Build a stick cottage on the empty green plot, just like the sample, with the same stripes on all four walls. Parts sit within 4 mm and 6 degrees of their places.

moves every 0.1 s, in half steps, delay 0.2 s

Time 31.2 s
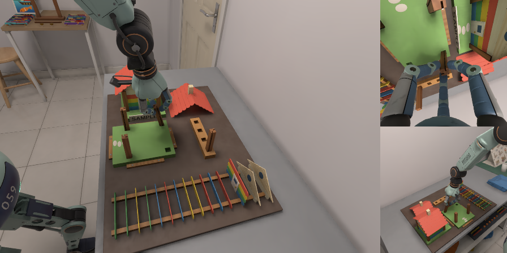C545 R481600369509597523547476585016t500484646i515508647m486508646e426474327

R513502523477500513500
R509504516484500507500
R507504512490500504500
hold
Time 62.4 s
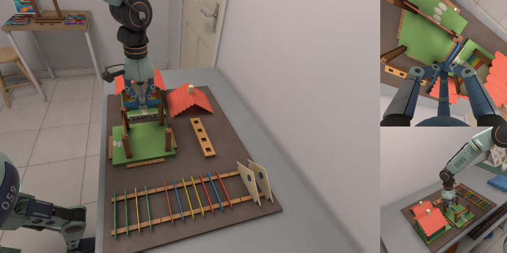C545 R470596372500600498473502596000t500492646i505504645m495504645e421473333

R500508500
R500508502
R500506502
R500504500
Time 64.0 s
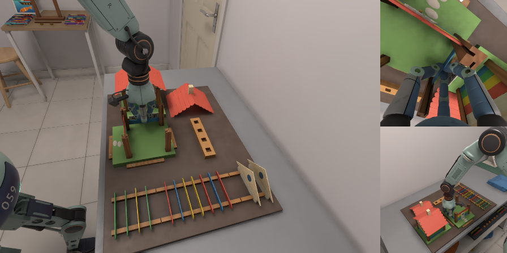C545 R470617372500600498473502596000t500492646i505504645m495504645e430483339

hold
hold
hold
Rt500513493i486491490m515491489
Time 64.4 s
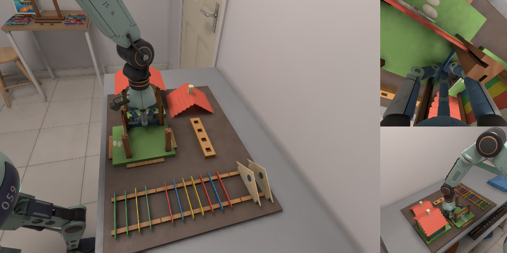C545 R470620372500600499473502596000t500492646i505504645m495504645e432485341

Rt500501500i499500500m501500500
Rt500498500i502501500m498501500
Rt500496500i503502500m497502500
Rt500496499i503501499m497501499
hold
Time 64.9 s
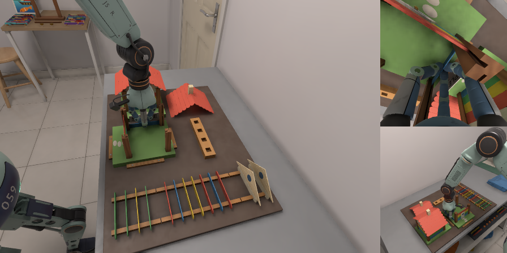C545 R470619372500600499473501596002t500490647i507505646m494505646e432485341

Rt500499500i502501500m497501500
Rt500499501i503501501m496501501
hold
Ri503501501
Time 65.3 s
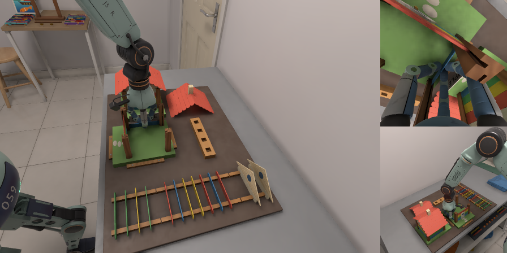C545 R470620372500600499473501596008t500486646i509506645m491506645e432485341

hold
hold
R500470500
R500434500
R500402500
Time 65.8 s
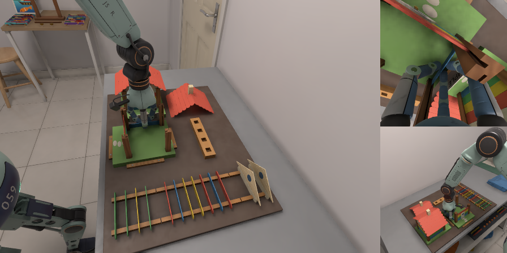C545 R470620372500600499473501596013t500486647i512507646m488507646e432485341

R506390494500504500500
R531408469500522500500
R559440443500544500500t500499500
R578474421500560502500
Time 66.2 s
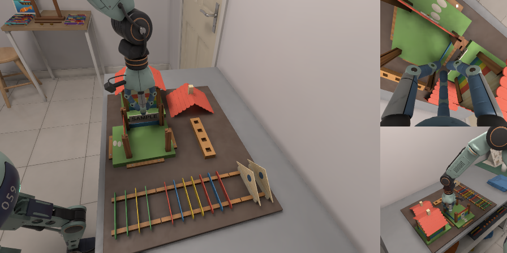C545 R470601372501600499474501597013t500486647i513508646m488507646e423475334

R588494412500566500500
R590504408500570500500
R590506408500570500500
R590506408500570498500
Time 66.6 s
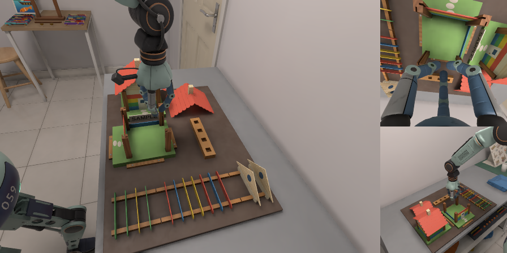C545 R488593354500600499521501598013t500485647i513508646m488507646e429475324

R590504410498570498500
R590504408498570498500
R588508410500568498500
R586522412500566498500
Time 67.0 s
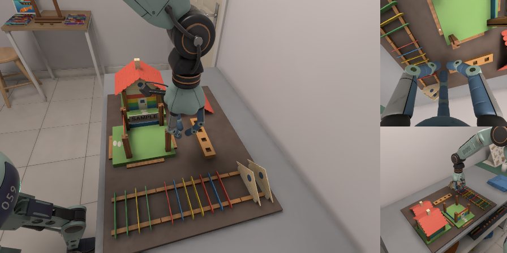C545 R505594337500600499563501578013t500485647i513508646m488507646e437480318

R580540420500562500500
R557572443500544500500
R529596469498524498500
R511594488
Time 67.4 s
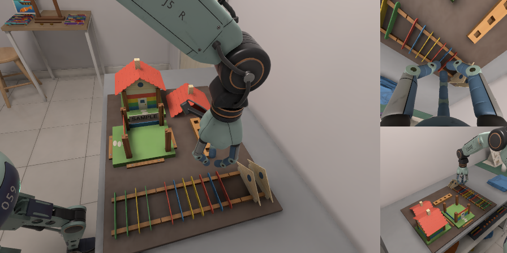C545 R526600316499600500594501534013t500485647i513508646m488507646e452496309

R502578498
R500558502500500498500
R500540502
R498522502
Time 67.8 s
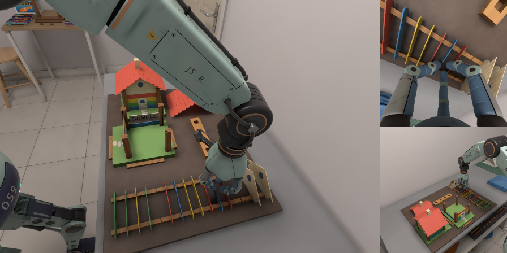C545 R528617313499600499596501527013t500485647i513508646m488507646e457505309

R498508502
hold
R500500500
hold
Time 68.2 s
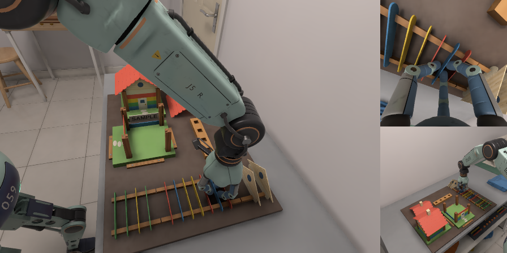C545 R528623314500600499596500527013t500485647i513508646m488507646e459507309

hold
hold
hold
R502500498
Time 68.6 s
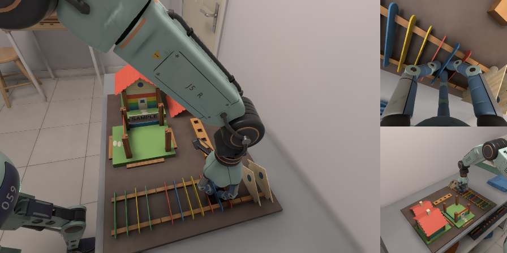C545 R528623313500600499596500527013t500485647i513508646m488507646e459507309

hold
R500500500
hold
Rt500505500i497498501m504498501
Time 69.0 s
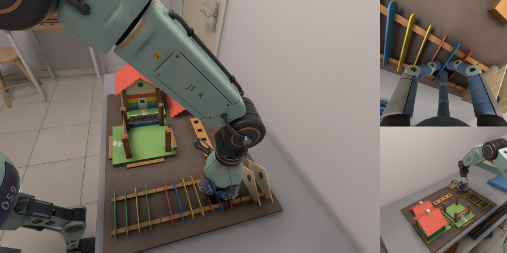C545 R528623313500600499596500527013t500485647i513508646m488507646e459508309

Rm504498501
Rt500506500i496498500m505497500
Rt500506499i495497499m506497499
Rt500501500i495497500m502499499
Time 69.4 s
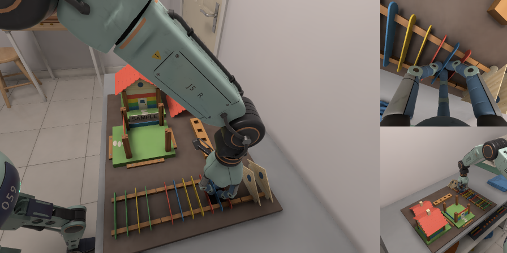C545 R528623313500600499596500527006t500489647i510506647m491506648e459508309

Ri495497500
Rt500510495i490493493m512492492
Rt500520488i480487483m523486483
Rt500527482i473483474m530482473
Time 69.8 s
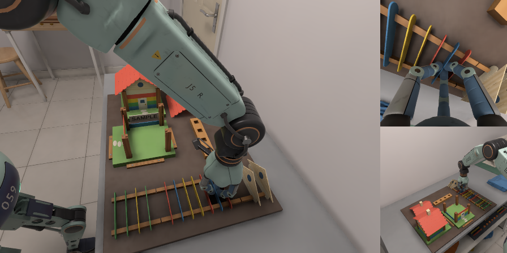C545 R528623313500600499596500527003t500489647i507505648m492505647e459507309

Rt500525483i473484475
R500490500m528483475
R500470502
R500444502
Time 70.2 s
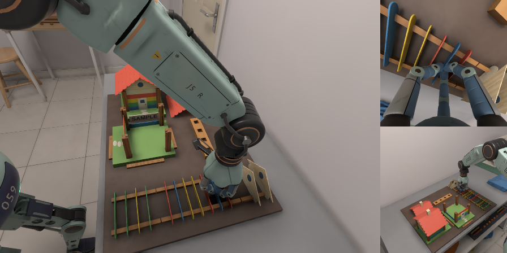C545 R528623313500600499596500527000t500492646i505504646m495504645e459508309

R500420500t500524484
R496406504
R489400514
R474412533
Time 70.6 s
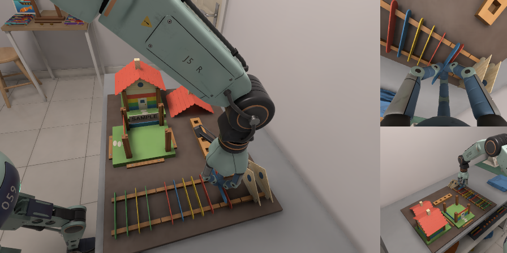C545 R528609314500600499596500527000t500492646i505504646m495504645e455501309

R455438554
R443464571
R436486579
R434496583
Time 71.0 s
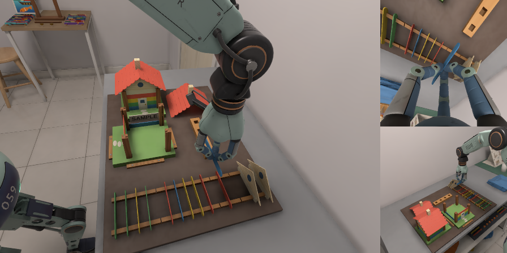C545 R521593322500600499596500527000t500492646i505504646m495504645e446489312

R434500581500500502500
R434502581
R434502581
R434502581
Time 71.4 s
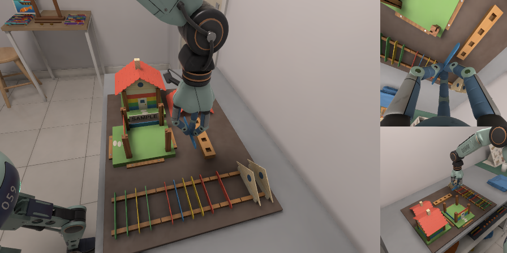C545 R506592340500600499596500527000t500492646i505504646m495504645e438481319

R438504579502500502500
R451510562
R470522537
R487524515500500502500
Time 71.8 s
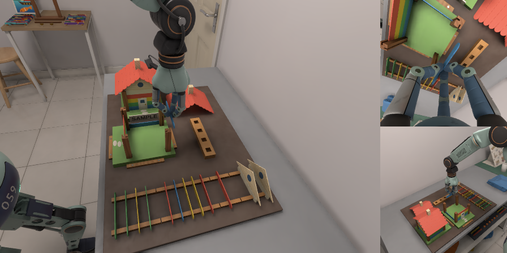C545 R493592358500600499596500527000t500492646i505504646m495504645e431478326

R498514504
hold
hold
R498502500
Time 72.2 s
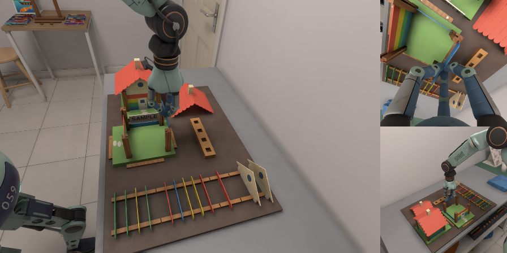C545 R490596361499600499596501527000t500492646i505504646m495504645e431479329

R498502500500502500500
R500504500
hold
R502504500
R502506502
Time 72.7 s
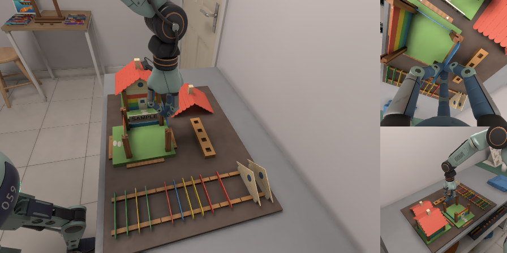C545 R490596361499600499597501526000t500492646i505504646m495504645e431479329

R500510502
R500510500
hold
hold
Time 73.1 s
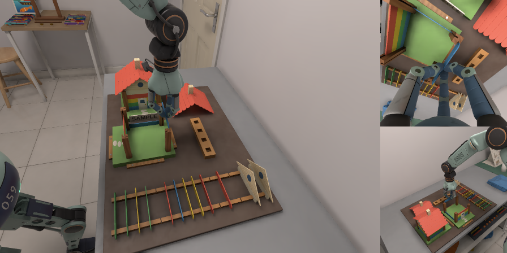C545 R490598361499600499597501526000t500492646i505504646m495504645e432479329

hold
R500520500
R500542500
R500556500
